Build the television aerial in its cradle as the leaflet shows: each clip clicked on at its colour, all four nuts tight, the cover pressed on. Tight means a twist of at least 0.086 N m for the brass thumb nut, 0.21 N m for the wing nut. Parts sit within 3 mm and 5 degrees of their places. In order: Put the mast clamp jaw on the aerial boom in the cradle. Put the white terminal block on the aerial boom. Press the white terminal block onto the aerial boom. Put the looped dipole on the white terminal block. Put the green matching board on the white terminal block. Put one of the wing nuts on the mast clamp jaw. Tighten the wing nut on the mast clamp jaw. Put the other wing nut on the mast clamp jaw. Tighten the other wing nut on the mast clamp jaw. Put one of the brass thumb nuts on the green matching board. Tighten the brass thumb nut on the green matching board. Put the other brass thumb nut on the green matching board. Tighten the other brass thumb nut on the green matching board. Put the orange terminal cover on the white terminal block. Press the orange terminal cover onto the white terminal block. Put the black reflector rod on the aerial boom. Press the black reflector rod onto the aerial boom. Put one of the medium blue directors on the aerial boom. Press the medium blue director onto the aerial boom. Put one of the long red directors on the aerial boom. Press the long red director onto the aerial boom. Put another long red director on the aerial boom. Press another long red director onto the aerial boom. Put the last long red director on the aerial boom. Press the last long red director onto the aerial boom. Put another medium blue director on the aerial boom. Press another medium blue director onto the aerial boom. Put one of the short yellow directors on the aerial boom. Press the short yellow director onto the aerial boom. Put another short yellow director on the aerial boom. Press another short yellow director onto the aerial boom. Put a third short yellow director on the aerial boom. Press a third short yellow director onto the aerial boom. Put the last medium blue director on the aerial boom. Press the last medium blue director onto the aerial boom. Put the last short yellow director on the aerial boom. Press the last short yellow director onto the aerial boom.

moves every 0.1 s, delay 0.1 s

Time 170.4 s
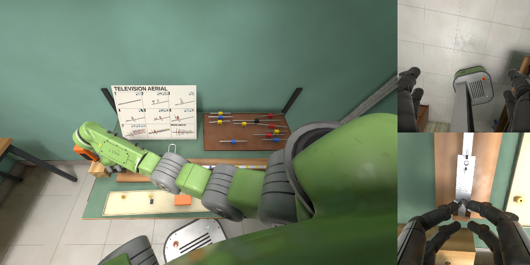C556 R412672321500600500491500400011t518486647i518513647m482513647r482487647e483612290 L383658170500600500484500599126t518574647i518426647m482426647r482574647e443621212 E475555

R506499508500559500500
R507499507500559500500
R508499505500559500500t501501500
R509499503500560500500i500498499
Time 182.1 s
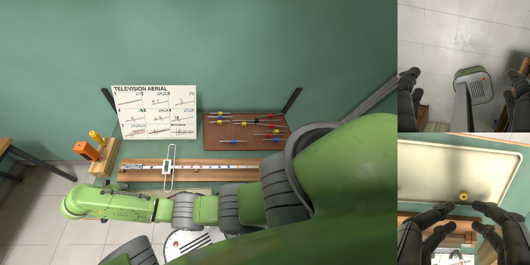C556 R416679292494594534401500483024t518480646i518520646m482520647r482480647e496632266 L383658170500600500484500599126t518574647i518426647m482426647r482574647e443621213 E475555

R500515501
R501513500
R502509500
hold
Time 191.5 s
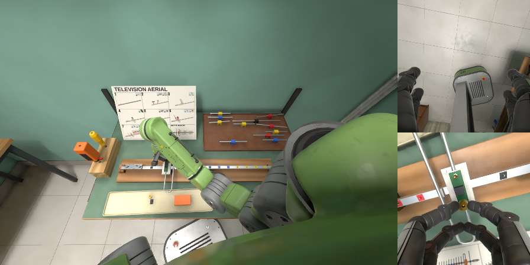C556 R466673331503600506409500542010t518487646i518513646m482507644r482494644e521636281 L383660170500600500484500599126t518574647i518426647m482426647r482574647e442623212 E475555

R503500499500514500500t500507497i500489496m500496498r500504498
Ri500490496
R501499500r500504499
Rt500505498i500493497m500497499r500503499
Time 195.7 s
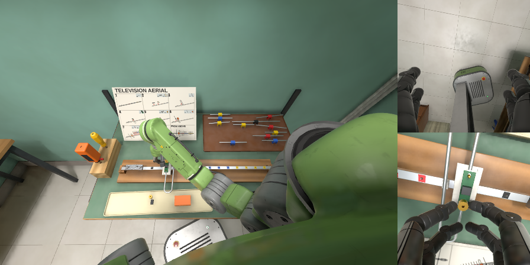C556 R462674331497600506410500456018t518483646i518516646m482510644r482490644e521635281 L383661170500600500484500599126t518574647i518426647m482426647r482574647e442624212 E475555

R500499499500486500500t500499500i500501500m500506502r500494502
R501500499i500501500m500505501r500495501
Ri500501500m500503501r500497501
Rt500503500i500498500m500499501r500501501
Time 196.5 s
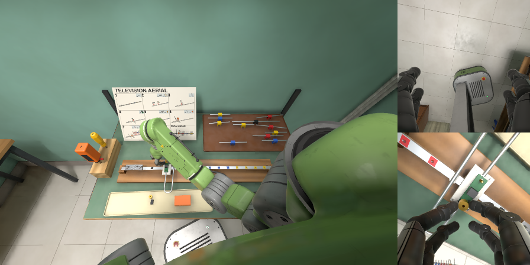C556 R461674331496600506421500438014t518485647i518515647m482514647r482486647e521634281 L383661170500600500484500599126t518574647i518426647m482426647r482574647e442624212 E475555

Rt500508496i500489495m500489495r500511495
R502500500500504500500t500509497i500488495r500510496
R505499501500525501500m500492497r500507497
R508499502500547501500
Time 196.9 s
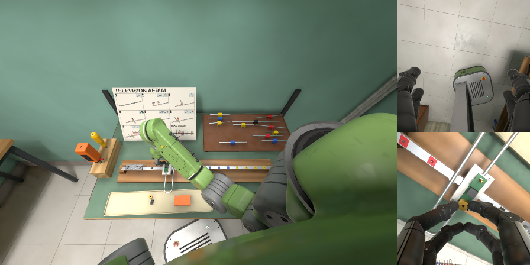C556 R461674331496600506418501443011t518486646i518514646m482506643r482494643e521635281 L383661170500600500484500599126t518574647i518426647m482426647r482574647e442624212 E475555

R509499501500558500500t500509497i500488496r500505498
R509500500500560500500
R509500498500560500500
R509499497499556500500
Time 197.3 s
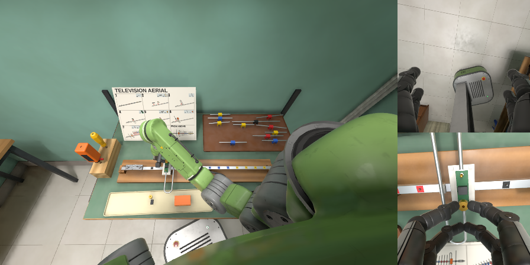C556 R464674331502600507403500523010t518487646i518513646m482506643r482494643e520637281 L383661170500600500484500599126t518574647i518426647m482426647r482574647e442624212 E475555

R506499498500535500500e499498500
R503500499500513500500e500497499
hold
hold
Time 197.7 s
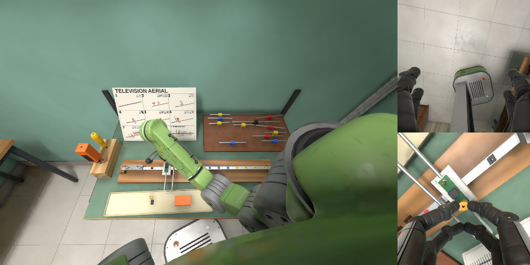C556 R466675331505600505421501561010t518487646i518513646m482506643r482494643e520637282 L383661170500600500484500599126t518574647i518426647m482426647r482574647e442625212 E475555

R501499500t500506498i500491497m500497499r500503499
R501499500500495500500t500502499i500497499m500499500r500501500
R498500502500475500500t500499500i500501500m500501500r500499500
R495500502500454500500t500499500i500501500m500501500r500499500
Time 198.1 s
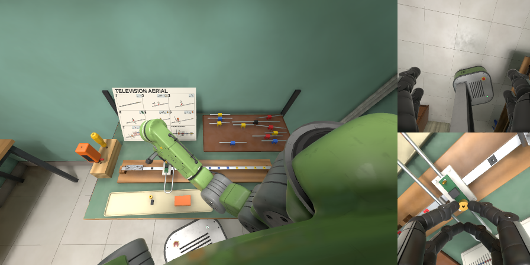C556 R466675331505600506417501556012t518486647i518514646m482507644r482493644e520637282 L383661170500600500484500599126t518574647i518426647m482426647r482574647e442625212 E475555

R494499502500443500500t500499500i500502500m500502500r500498500
R493499500500440501500t500498500i500502500m500503500r500497500
R493499498500439501500t500497500i500503500
R494500497500444500500t500498500i500501500m500504500r500497500
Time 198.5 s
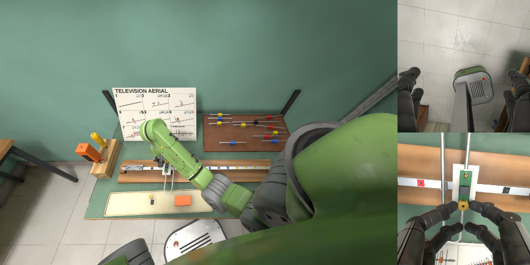C556 R462675331498600506406500466017t518483647i518517646m482509644r482490644e521635281 L383661170500600500484500599126t518574647i518426647m482426647r482574647e442625212 E475555

R496500498500465500500i500501500m500505501r500496501
R499499499500486500500m500506502r500494502
Ri500501500m500505502r500494502
Rt500499500m500504502r500496502
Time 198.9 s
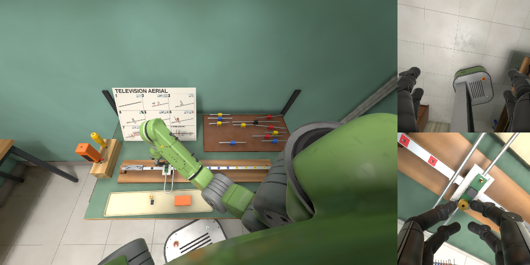C556 R461675331496600505422500437019t518482647i518518646m482515646r482485645e521634281 L383661170500600500484500599126t518574647i518426647m482426647r482574647e442625212 E475555

Rt500503500i500497500m500500501r500500501
R502500500501501501500t500505500i500495500m500496501r500503501
Rm500496500
Rt500502499i500497499m500497499r500503499
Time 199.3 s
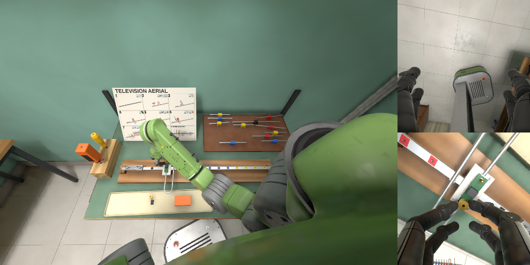C556 R461675331495600506421500438013t518486647i518515647m482514647r482485647e521635281 L383661170500600500484500599126t518574647i518426647m482426647r482574647e442625212 E475555

Rt500505498i500492497m500493497r500507497
Rt500508496i500487495m500489495r500511495
R502500500500504500500t500509497i500487495m500489496r500510496
R505499501500525500500i500487495r500507498
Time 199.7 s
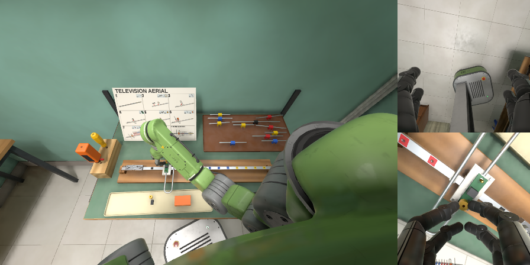C556 R461675331496600506421500439011t518487646i518513646m482507644r482493643e521635281 L383661170500600500484500599126t518574647i518426647m482426647r482574647e442625212 E475555

R508499502500547500500t500509497
R509499501500558501500
R509499500500560501500t500507497i500489496m500496499r500504499
R509500498499560500500t500506497i500491496m500498499r500502499
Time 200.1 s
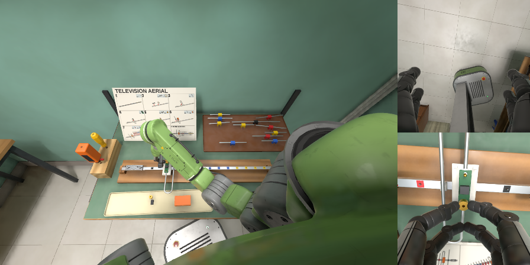C556 R464675331501600508401500512010t518487646i518513646m482506644r482493644e521637281 L383661170500600500484500599126t518574647i518426647m482426647r482574647e442625212 E475555

R508500497499556500500t500505498i500492498m500499500r500501500
R505499498500536500500i500493498m500500499r500499500
R503499499
R501499499500502500500i500494497
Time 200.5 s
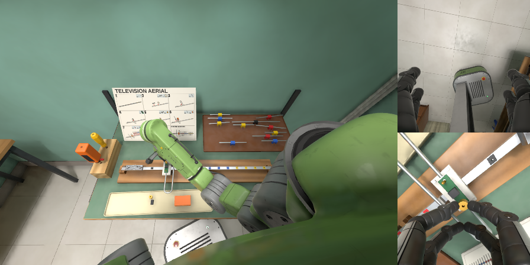C556 R466675331505600506421500561011t518486647i518513647m482507644r482492644e520637282 L383661170500600500484500599126t518574647i518426647m482426647r482574647e442625212 E475555

R501500500
Ri500493497m500499500r500502499
Rt501507498i500491497m500498500r500503499
Rt500506498i500493498
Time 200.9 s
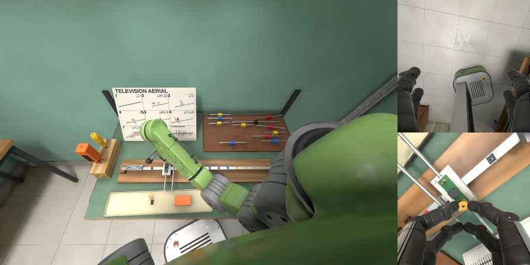C556 R466675331505600505421500561011t518486647i518513646m482507644r482492644e520637282 L383661170500600500484500599126t518574647i518426647m482426647r482574647e442625212 E475555

Rt500502499i500498499m500499499r500501500
R501499500500495500500t500499500i500501500m500501500r500499501
R498499501500475500500t500498500i500502500m500502500r500498500
R495500502500454500500t500498500i500502500m500503500r500497500
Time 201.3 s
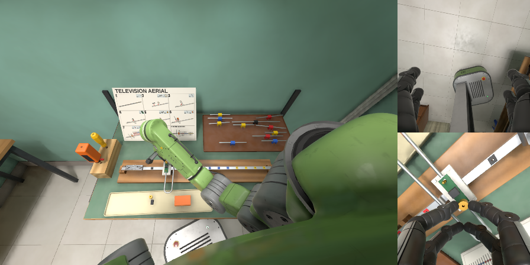C556 R466675331504600506413501549014t518485647i518515646m482507644r482492645e520637282 L383661170500600500484500599126t518574647i518426647m482426647r482574647e442625212 E475555

R493500501500443500500t500497500i500502500m500503500r500496500
R493499500500440500500i500503500m500503500
R493499498500439501500i500501500m500504501r500496501
R494499497500444501500i500501500m500505502r500495501
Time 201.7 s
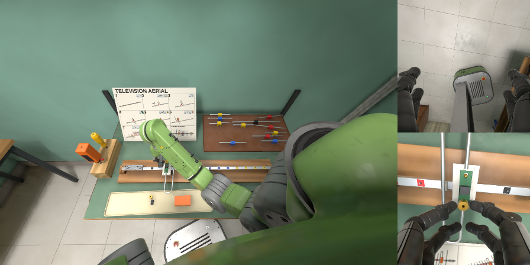C556 R462675331498600506406500466019t518482647i518517646m482511644r482488645e521636281 L383661170500600500484500599126t518574647i518426647m482426647r482574647e442625212 E475555

R497500498500465500500m500506502r500495501
R500500499500487500500i500501500r500496501
Rm500504501
Rr500498501
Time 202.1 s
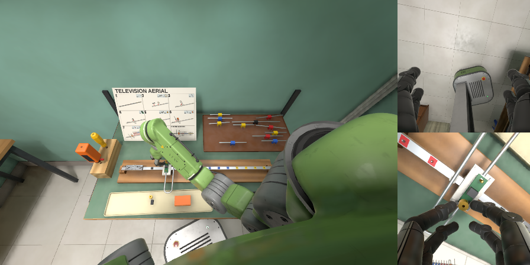C556 R461675331496600505422500438020t518482647i518518646m482516646r482483646e521635281 L383661170500600500484500599126t518574647i518426647m482426647r482574647e442625212 E475555

Rt500503500i500497500m500499501r500501501
Rt500505500i500495500m500496500r500504500
R501499500m500495500r500505500
Rt500503499i500497499m500497499r500504499e502495498
Rt500505497i500493497m500493497r500507497
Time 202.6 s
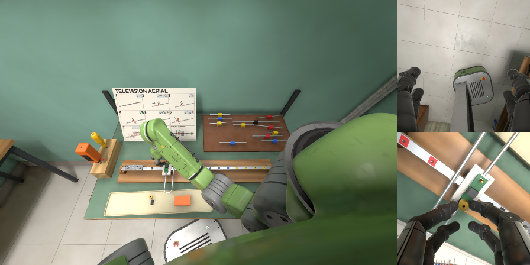C556 R461675331496600505421500438014t518486647i518515647m482513646r482487646e521635281 L383661170500600500484500599126t518574647i518426647m482426647r482574647e442625212 E475555

R501499499t500509496i500488495m500489495r500511495
R502499499501504500500i500487495
R504499501501525500500t500509497i500487495m500493498r500507498
R507499503500547500500
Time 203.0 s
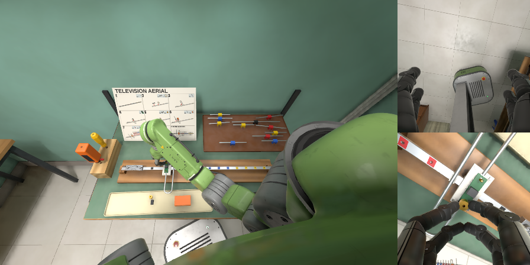C556 R461675331497600507413501451011t518487646i518514646m482506643r482494643e521635281 L383661170500600500484500599126t518574647i518426647m482426647r482574647e442625212 E475555

R509499502500557501500m500495498
R510499500500559501500
R509499498500560500500t500508497i500490496m500497498r500503498
R508499497500556500500t500507497i500491497m500498499r500502499
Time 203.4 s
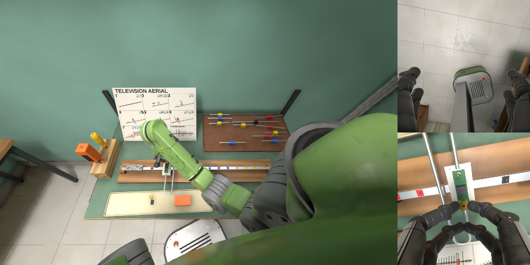C556 R465675331503600507406500533010t518487646i518513646m482506644r482494644e520637281 L383661170500600500484500599126t518574647i518426647m482426647r482574647e442625212 E475555

R505499497500536500500i500492497r500501499
Rt501507497m500499499
R501499500
R501499500500500501500m500498499
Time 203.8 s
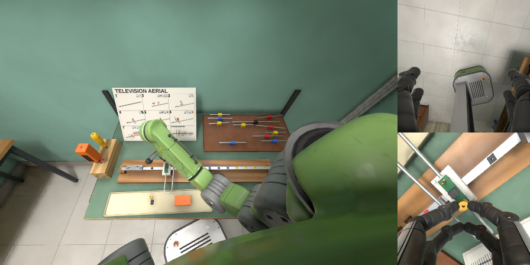C556 R466675331505600506421501561011t518487647i518513646m482507643r482493644e520637282 L383661170500600500484500599126t518574647i518426647m482426647r482574647e442625212 E475555

Rt500508497i500491497m500497499r500503499
R501499500500500500500i500490496m500496499r500504499
Rt500509497
hold
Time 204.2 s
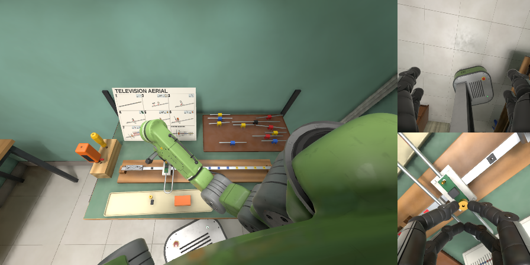C556 R466675331505600506421500561011t518487647i518513646m482507644r482494644e520637282 L383661170500600500484500599126t518574647i518426647m482426647r482574647e442625212 E475555

Rt500506497i500493497m500497499r500502499
Rt500502499i500497499m500499499r500501499
R500499500500495500500t500499500i500501500m500501500r500499500
R498499501500475500500t500499500i500501500m500502500r500499500
R495500502500454500500t500498500i500502500m500502500r500498500
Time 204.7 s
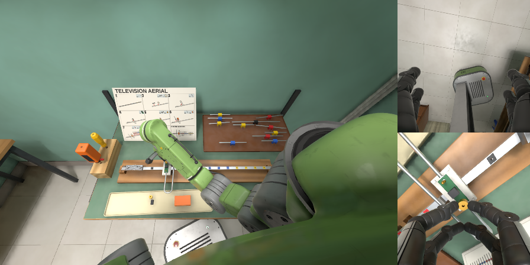C556 R466675331505600506417500555013t518485647i518514646m482507644r482493644e520637282 L383661170500600500484500599126t518574647i518426647m482426647r482574647e442625212 E475555

R493500501500443500500i500502500m500503500r500497500
R493500500500440500500t500497500i500503500m500503500r500497500
R493500498500440500500t500498500i500502500m500505501r500495501
R494499497500444500500m500506502r500494502
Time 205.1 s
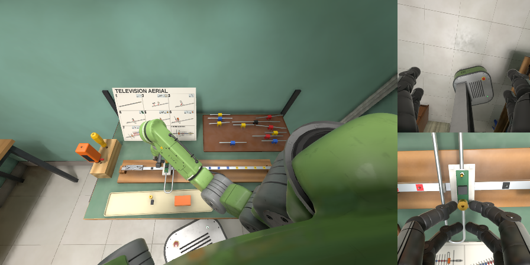C556 R462675331499600507403501476019t518482647i518517646m482511644r482490644e521636281 L383661170500600500484500599126t518574647i518426647m482426647r482574647e442625212 E475555

R497500497500464500500i500501500m500506502r500494502
R500499499r500495502
R501499500500498501500m500503501
hold
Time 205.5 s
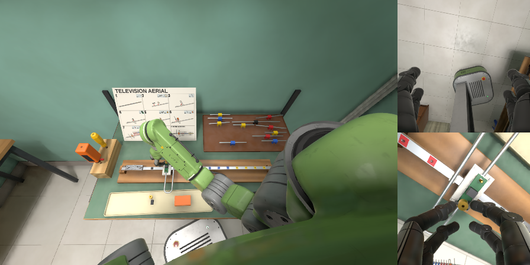C556 R461675331496600506422501438020t518482647i518518646m482516646r482484646e521635281 L383661170500600500484500599126t518574647i518426647m482426647r482574647e442625212 E475555

Rr500499500
Rt500504499i500498500m500498500r500502500
Rt500506499i500496500m500496500r500505500
R502500499t500505500i500496500
Rt501500500i500499500m500500501r500501500e500495500
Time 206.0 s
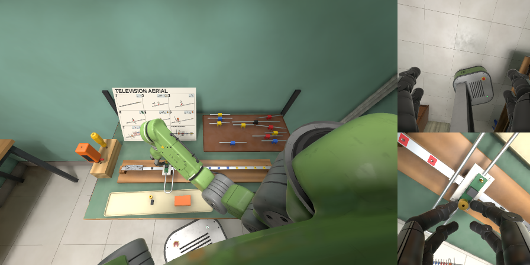C556 R461675331495600506422500438014t518486646i518516646m482515646r482485647e521635281 L383661170500600500484500599126t518574647i518426647m482426647r482574647e442625212 E475555

Rt500503498i500496498m500496498r500504498
Rt500506497i500491496m500491496r500508496
R502499500500505500500t500508497i500488495m500488495r500511495
R504499501500525500500m500492497
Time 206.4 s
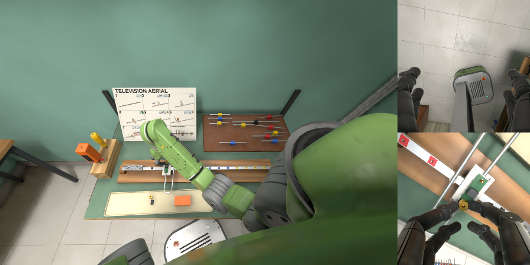C556 R461675331496600506421500438011t518487646i518514645m482509644r482491644e521635281 L383661170500600500484500599126t518574647i518426647m482426647r482574647e442625212 E475555

R507499503500547500500t500508497m500495498
R509499502499558500500i500489496r500505498
R510499500500560500500
R510499498500560500500
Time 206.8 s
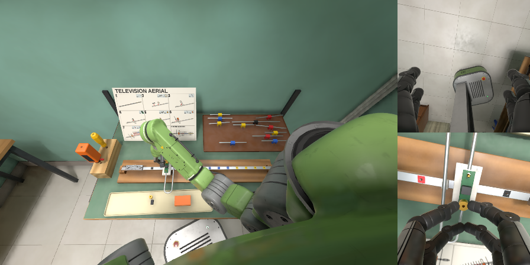C556 R464675331500600507400500501010t518487646i518513645m482507643r482494643e521636281 L383661170500600500484500599126t518574647i518426647m482426647r482574647e442624212 E475555

R508499497500556500500
R506499498500536500500
R503499499
R501499500500502501500
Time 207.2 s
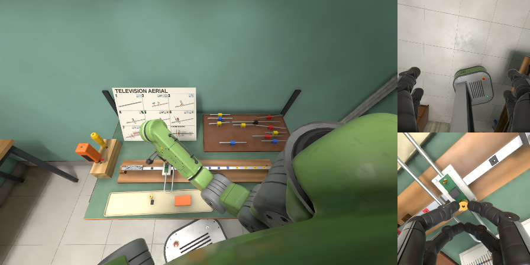C556 R466675331505600505421500561010t518487646i518513646m482507643r482494643e520637282 L383661170500600500484500599126t518574647i518426647m482426647r482574647e442625212 E475555

hold
hold
R501499500500499500500t500506498i500492497m500497499r500503499
R500499500500495500500t500502499i500497499m500499500r500501500
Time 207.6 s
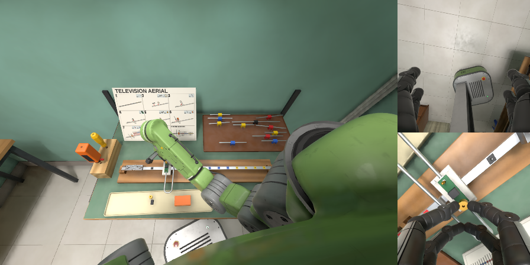C556 R466675331504600505421500561010t518487646i518513646m482507643r482494643e520637282 L383661170500600500484500599126t518574647i518426647m482426647r482574647e442625212 E475555

R498499501500475500500t500499500i500501500m500501500r500499500
R495499502500454500500t500499500m500501500r500499500
R494500502500443500500t500498500i500502500m500502500r500498500
R493500500500440500500i500502500m500502500r500498500
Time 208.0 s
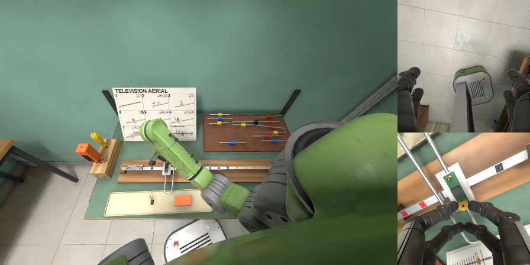C556 R464675331502600507402500520014t518485646i518515646m482508643r482493643e520636281 L383661170500600500484500599126t518574647i518426647m482426647r482574647e442625212 E475555

R493500498500439500500m500502500
R494499497500444500500t500499500m500503501r500496501
R497500497500464500500t500499500i500501500m500505502r500494502
Rt500499500m500506502r500493502
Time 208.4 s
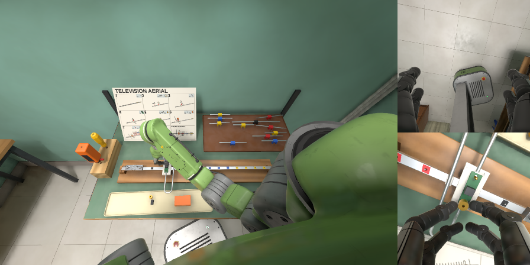C556 R461675331497600505419500442017t518483646i518516646m482511644r482490644e521635281 L383661170500600500484500599126t518574647i518426647m482426647r482574647e442625212 E475555

Rt500499500i500501500m500506502r500494502
hold
Rt500502500i500499500m500500501r500500501e502497498
Rt500504501i500496501m500497501r500503501
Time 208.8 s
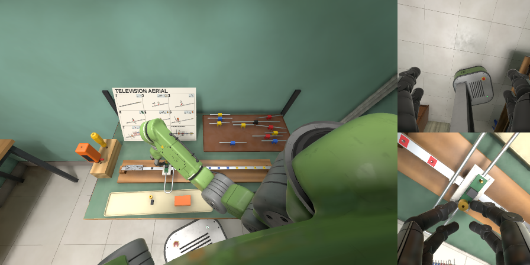C556 R461675331496600505421500438019t518482646i518517646m482517646r482483646e521635281 L383661170500600500484500599126t518574647i518426647m482426647r482574647e442625212 E475555

Rt500504500m500496500
Rt500503500i500496500r500503500
Rt500503498i500497498m500496498r500504498
Rt500506497i500492496m500492496r500508496
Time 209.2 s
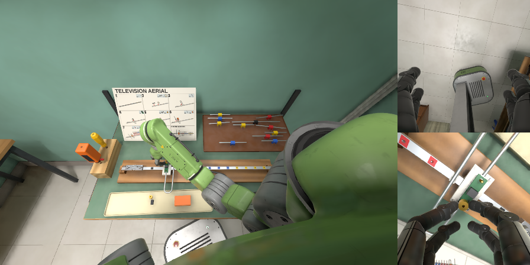C556 R461675331496600505421500438013t518485647i518515647m482513646r482487646e521634281 L383661170500600500484500599126t518574647i518426647m482426647r482574647e442625212 E475555

R502499500500504500500t500508496i500489495m500490495r500510495
R504499501500525500500t500508497m500492497
R507499503500547501500t500509497i500488495m500494498r500506498
R509499502500557501500
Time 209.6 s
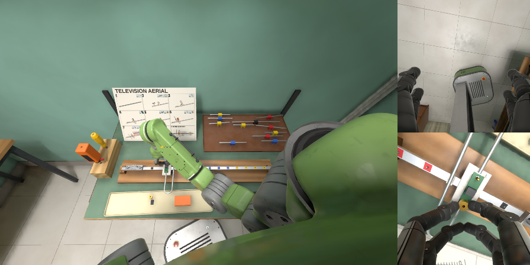C556 R462675331498600506405500469011t518487646i518513646m482506643r482493643e521635281 L383661170500600500484500599126t518574647i518426647m482426647r482574647e442625212 E475555

R510499500500560500500i500489496
R509499498500560500500
R508499497500556500500
R506499498500536500500
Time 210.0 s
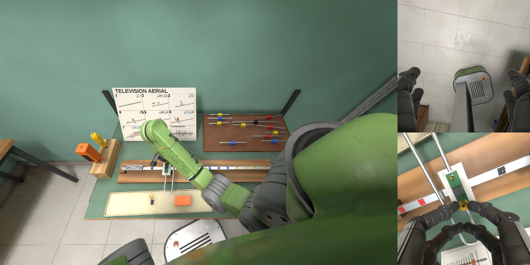C556 R465675331503600506409500543010t518487646i518513646m482506643r482494643e521637281 L383661170500600500484500599126t518574647i518426647m482426647r482574647e442625212 E475555

hold
R501499499500502500500
hold
R501499500t500506498i500492497m500497499r500503499
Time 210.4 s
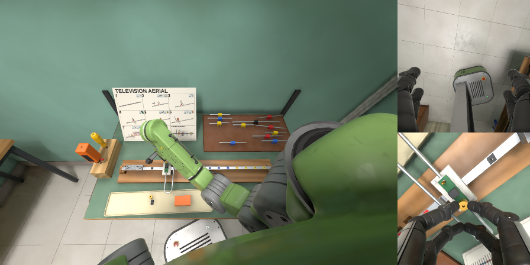C556 R466675331505600506421500561010t518487646i518513646m482506643r482494643e520637281 L383661170500600500484500599126t518574647i518426647m482426647r482574647e442625212 E475555

Rt500502499i500497499m500499499r500501499
R500499500500495500500t500499500i500501500m500501500r500499500
R498499501500475500500t500499500i500501500m500501500r500499500
R495499502500454500500t500499500i500502500m500502500r500498500
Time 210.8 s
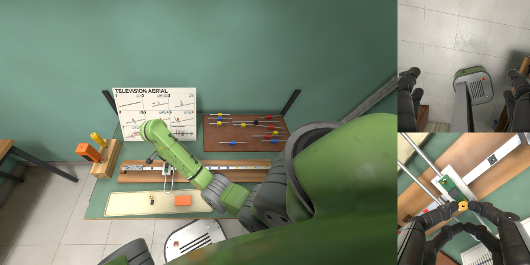C556 R466675331504600506413500549014t518485647i518515646m482507643r482492644e520637282 L383661170500600500484500599126t518574647i518426647m482426647r482574647e442625212 E475555

R493500502500443500500t500498500i500502500m500503500r500497500
R493500500500440500500t500498500i500503500
R493500498500439500500i500501499
R494499497500443501500i500501500m500504501r500496501
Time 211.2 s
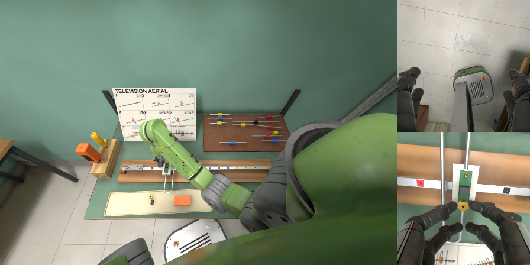C556 R462675331498600507406500466018t518483647i518517646m482510643r482490644e521635281 L383661170500600500484500599126t518574647i518426647m482426647r482574647e442625212 E475555

R497500497500464500500m500506502r500494502
R500499499500487500500i500501501m500506503r500494503
Rt501499500m500505502r500495502
Re502497498
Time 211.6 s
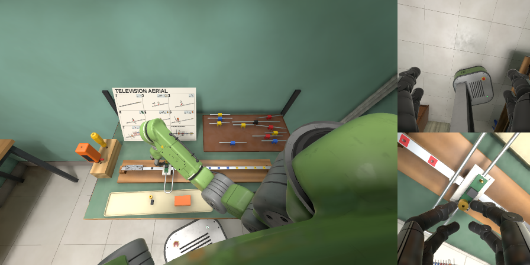C556 R461675331496600505422500438020t518482647i518518646m482516646r482484646e521635281 L383661170500600500484500599126t518574647i518426647m482426647r482574647e442625212 E475555

hold
Rm500501500r500499500
Rt500504500i500497500m500498500r500503500
Rt500506500i500495500m500496500r500505500
R501500499i500495500
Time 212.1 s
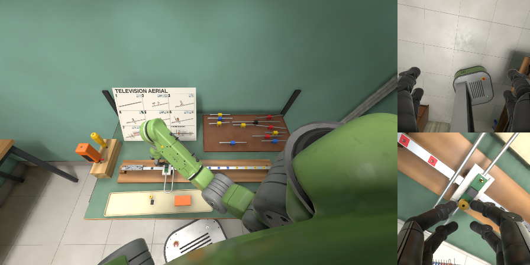C556 R461675331496600505422500438017t519484647i518517647m482517646r482483646e521634281 L383661170500600500484500599126t518574647i518426647m482426647r482574647e442625212 E475555

Rt500502499i500498499m500498499r500502499
Rt500505498i500494498m500495498r500505498
Rt500508496i500489495m500490496r500510496
R502500500500504500500t500509496i500488495m500490496r500510496
R505500501500525500500t500510496i500488495m500492497r500509497
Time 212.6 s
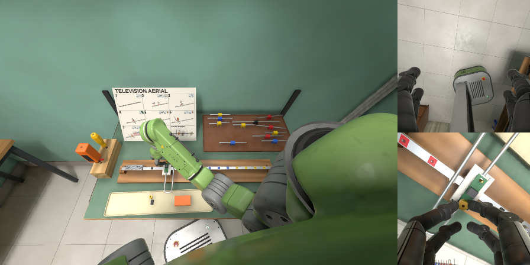C556 R461675331496600505421500438011t519487646i518513646m482508644r482492644e521634281 L383661170500600500484500599126t518574647i518426647m482426647r482574647e442625212 E475555

R508499502500547501500
R509499501500558501500i500488495r500505498
R509500500500560500500
R509500498500560500500t500509497i500488496r500504498
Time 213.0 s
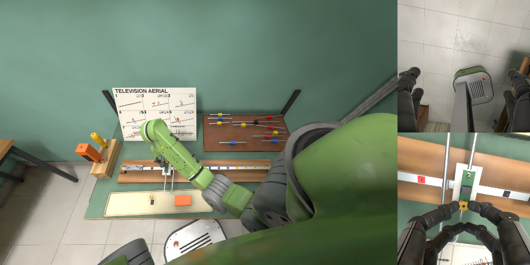C556 R464675331500600507400500501010t519487646i518513646m482507643r482494644e521636281 L383661170500600500484500599126t518574647i518426647m482426647r482574647e442625212 E475555

R508499497500556500500
R505499498500536500500
Rt500508497i500490496m500497499r500503499
R501499499500502500500t500507497i500491496m500498499r500501499
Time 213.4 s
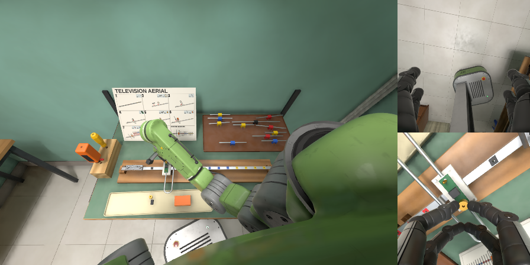C556 R466675331504600506421500561010t519487647i518513646m482507643r482494644e520637282 L383661170500600500484500599126t518574647i518426647m482426647r482574647e442625212 E475555

Rt500506497i500493497m500499500
Rt500506498m500500501r500499500
R501500500t500504498i500495498
R501500500500499500500t500502500i500498500m500499500
